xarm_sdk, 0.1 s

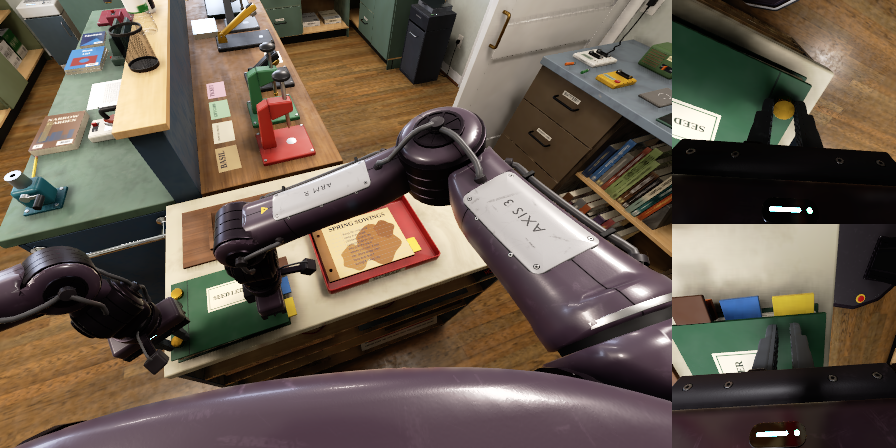R 347 109 46, 0 0 -100, -97 -23 0, 13. L 286 315 51, 0 0 -100, -55 84 0, 22. Base. Head -6 55. Camera 126 -4 662, 57 -6 -82, -10 -100 0
right.set_servo_cartesian([347.5, 109.4, 45.9, 180.0, -0.2, -76.9])
right.set_gripper_position(100)
left.set_servo_cartesian([286.0, 315.4, 51.0, 179.9, 0.0, -146.8])
left.set_gripper_position(171)
base.move(0.0, 0.0, 0.0)
head.move(-5.6, 55.1)

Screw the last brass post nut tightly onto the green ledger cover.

right.set_servo_cartesian([346.9, 108.7, 43.0, 180.1, -0.3, -76.9])
right.set_gripper_position(101)
left.set_servo_cartesian([286.9, 315.4, 50.2, 179.9, -0.1, -164.2])
left.set_gripper_position(91)
base.move(0.0, -0.1, 0.0)
